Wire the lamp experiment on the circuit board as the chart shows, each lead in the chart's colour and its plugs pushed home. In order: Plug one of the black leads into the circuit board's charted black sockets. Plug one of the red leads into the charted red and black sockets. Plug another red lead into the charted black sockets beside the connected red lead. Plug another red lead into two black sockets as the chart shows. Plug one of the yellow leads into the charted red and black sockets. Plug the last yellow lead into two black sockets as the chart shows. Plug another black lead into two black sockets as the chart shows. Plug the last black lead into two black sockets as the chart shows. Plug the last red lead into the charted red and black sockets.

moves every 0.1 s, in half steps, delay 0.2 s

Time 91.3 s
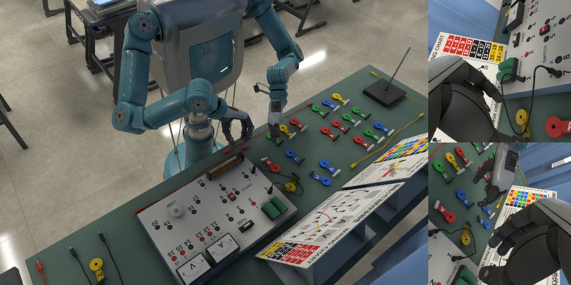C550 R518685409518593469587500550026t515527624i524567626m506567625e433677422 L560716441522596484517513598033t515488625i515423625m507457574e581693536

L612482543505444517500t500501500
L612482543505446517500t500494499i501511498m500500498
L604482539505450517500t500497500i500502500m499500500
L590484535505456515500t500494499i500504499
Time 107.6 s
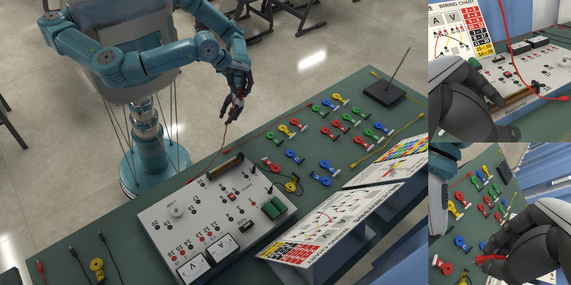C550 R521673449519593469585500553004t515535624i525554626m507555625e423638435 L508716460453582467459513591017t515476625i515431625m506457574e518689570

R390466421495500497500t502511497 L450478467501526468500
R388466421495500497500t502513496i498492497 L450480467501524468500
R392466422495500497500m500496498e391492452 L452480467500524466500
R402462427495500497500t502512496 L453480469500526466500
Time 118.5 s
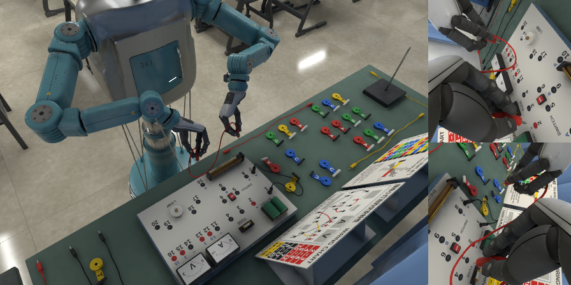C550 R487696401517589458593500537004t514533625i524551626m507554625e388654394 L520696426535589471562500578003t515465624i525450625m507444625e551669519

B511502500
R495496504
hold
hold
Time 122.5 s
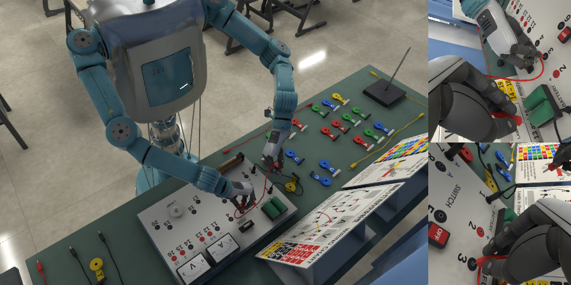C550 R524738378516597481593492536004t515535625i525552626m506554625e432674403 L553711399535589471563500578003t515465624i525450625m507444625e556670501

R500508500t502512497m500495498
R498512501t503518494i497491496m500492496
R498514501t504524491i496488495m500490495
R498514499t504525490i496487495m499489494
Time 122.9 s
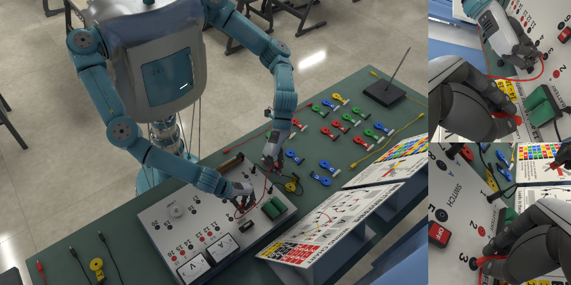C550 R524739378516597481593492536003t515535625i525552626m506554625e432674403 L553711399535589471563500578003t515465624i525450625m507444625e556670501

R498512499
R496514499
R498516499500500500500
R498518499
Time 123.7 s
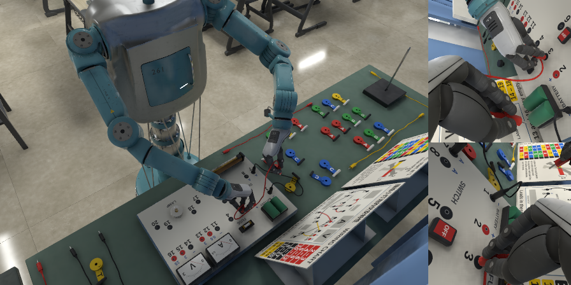C550 R524741378517597481593491536000t513538624i524549625m504555625e433675404 L553710399535589471563500578003t515465624i525450625m507444625e556670501

hold
R495520497
hold
Rt505522491i498490495m501488494
R495518497t503516494i499494498m501491496
R498510499t501506499i499498500m501497499
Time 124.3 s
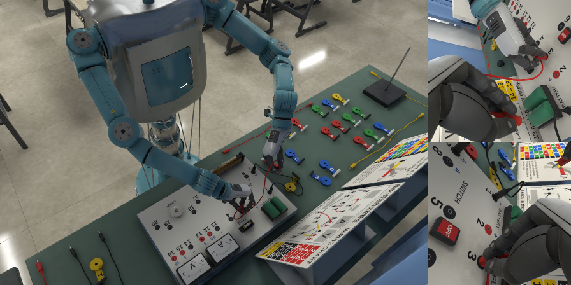C550 R524742379517597481593491536000t513538624i523548625m504555626e433676405 L553710399535589471563500578003t515465624i525450625m507444625e556670501

R499502502500500500500t500498501i500504502m499500500
R501500502i500505502m499500500
R502498501t500496500m500500499
R502496501t501496500i500506502m500501499
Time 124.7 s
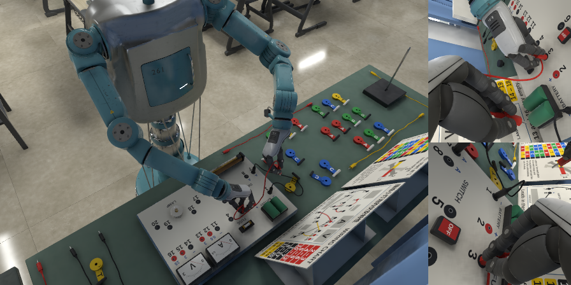C550 R523742379516597481593491536000t512539624i523546624m504558627e432676404 L553711399535589471563500578003t515465624i525450625m507444625e556670501

R504494501t501494500i500511501m501504499
R502490501t501494500i500517500m501506499
R501482502t501497500i501518500m501506498e490488486 L499502498
R495468504t501499500i501514498m502503499e478482477 L492506494501502504500
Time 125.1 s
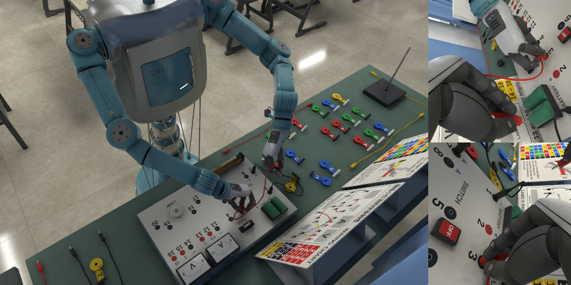C550 R523742379516597481593491536006t513534624i522549625m503561626e432676404 L553711399535589471563500578003t515465624i525450625m507444625e556670501

R490448507t501500500i501503500m502499500e468476470 L479514486502502508500
R484430509e460468464 L462526472503500516500
R479416506496500499500i500497501 L444538461503500524500
R467420489490500501500t501500500 L441548457502500527500
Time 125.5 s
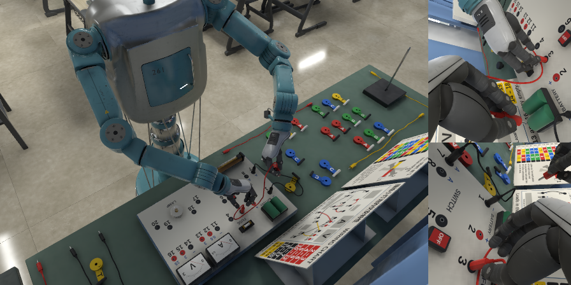C550 R523735380517597480593491536020t514531624i524567624m506565625e427672399 L551712398533590472563502578003t515465624i525450625m507444625e555671499

R457430469484500501500 L446552460501500525500
R451446450477500501500 L462554472501500516500
R453460441473500500500 L479556486500500508500
R464474450479500500500 L490554495
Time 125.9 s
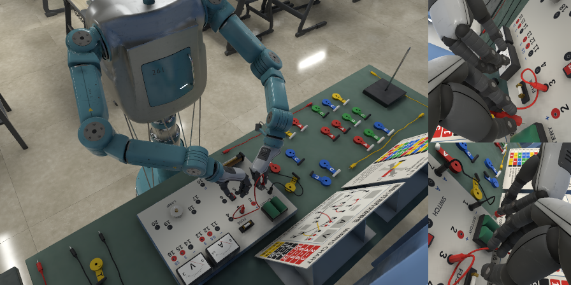C550 R516718377517595473593494536018t515531624i524564625m506564625e416664391 L538722389515595474562512578003t515465624i525450625m507444625e546675490

R478484469488502502500 L498546499
R490492486494502502500 L500532500
R496498495498500501500 L502518499
L500510500
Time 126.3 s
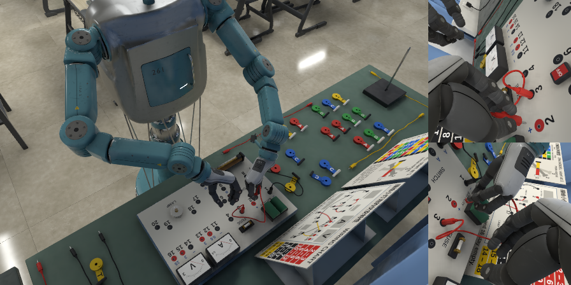C550 R508711367516590459593499536018t515531624i524564625m506564625e408660388 L535733387512596474561514578003t515465624i525450625m507444625e540679486

L500504500
hold
hold
L501504502501500502500
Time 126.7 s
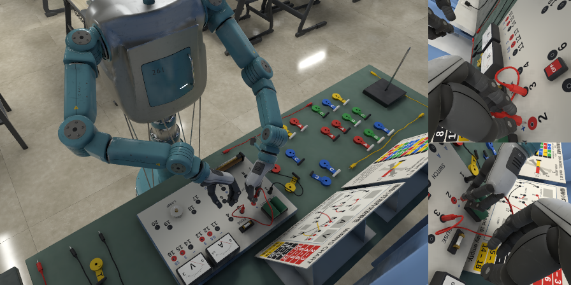C550 R507710366516589458593500536018t515531624i524564625m506564625e408660388 L535736387512596474561514578003t515465624i525450625m507444625e539680486

L501510502
L501512502501500502500
L500510500
L500508500
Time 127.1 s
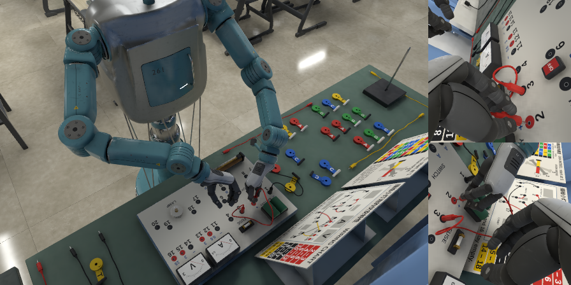C550 R507710366516589458593500536018t515531624i524564625m506564625e408660388 L535737387511596474561514578003t515465624i525450625m507444625e538680486

L500506500
L500504500
L500504500
L500504500
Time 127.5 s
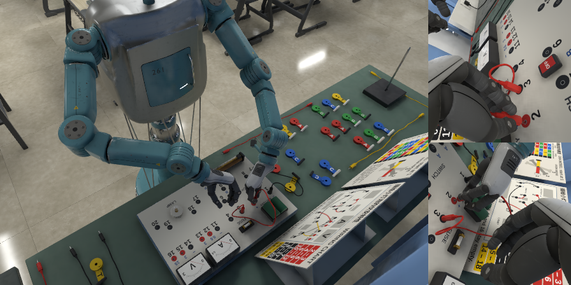C550 R507710366516589458593500536018t515531624i524564625m506564625e408660388 L535739387510596474561514578003t515465624i525450625m507444625e538681485

hold
hold
L501508502t502487496i497507498m499506498
L501512502t503481493i496510496m499509496
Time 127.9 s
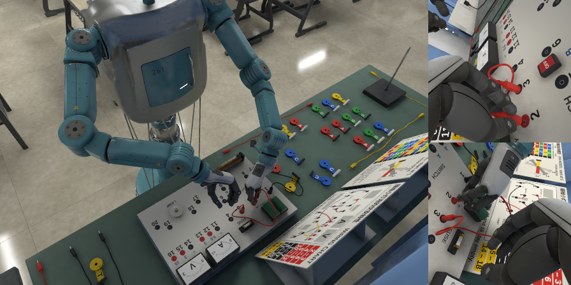C550 R507710366516589458593500536018t515531624i524564625m506564625e408660388 L535739387510596474561514578003t515465624i525450625m507444625e537681485

L501514502t503479492i496511495m499510495
L503514503t503478492i497512495
L502512501
L503514503t503479492
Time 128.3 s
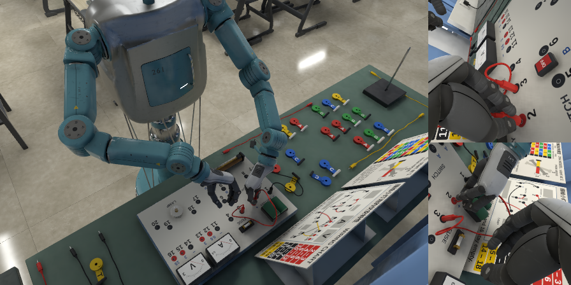C550 R507710366516589458593500536018t515531624i524564625m506564625e408660388 L535741387510596474561515578002t514465624i523450625m506445625e537681485

L501516504i497506497m500512494
L501518502t502484494i497504498m500514494
L499520502
L501522504m499514494
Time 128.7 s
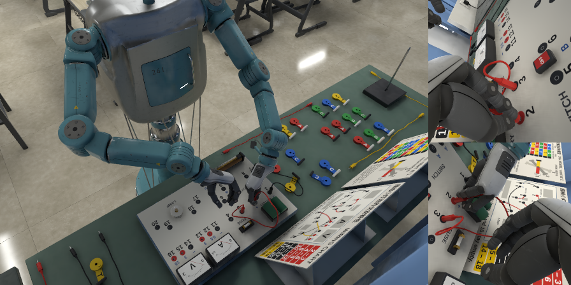C550 R507710366516589458593500536018t515531624i524564625m506564625e408660388 L536741388510596474561515578000t515461623i523457623m506442625e536681485

L501524504
L501522504
L503518503t507484494i499502499m498516492
hold
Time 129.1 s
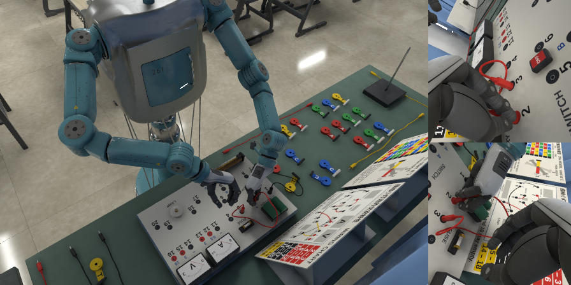C550 R507710366516589458593500536018t515531624i524564625m506564625e408660388 L535743388510596474561515578000t511461623i521458622m507440626e536682485

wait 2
Rt500495501i500506502m500496498
Rt500483503i498520503m499485486
Rt500468501i497530501m499479468
Rt500464498i494534497m499486460 Lt508484494i500502499m499517492
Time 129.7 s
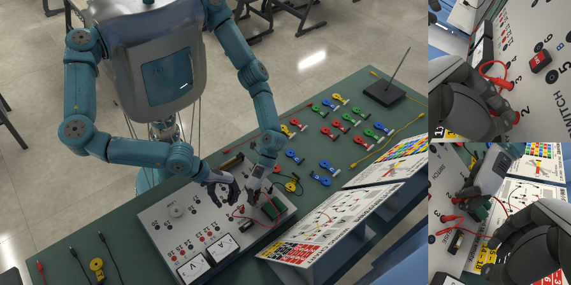C550 R507710366516589458593500536019t515530624i524565625m506563625e408660388 L535743388510596473561515578000t511461623i521458622m506441626e536682485

Rt500472496i494524496m501495465
Ri494513497 Lm499518491
Rm501500491 L501516502
Lt507486494i499502499
